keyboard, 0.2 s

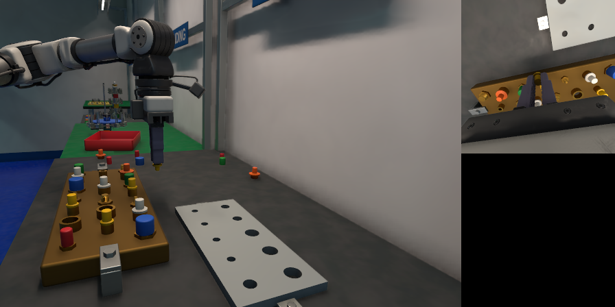R -144 148 591, 2 100 -1, 40 -1 -92, 12. Base. Camera 256, 1 23 97, 100 -3 0

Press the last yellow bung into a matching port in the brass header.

> a37 r8 w21 x12
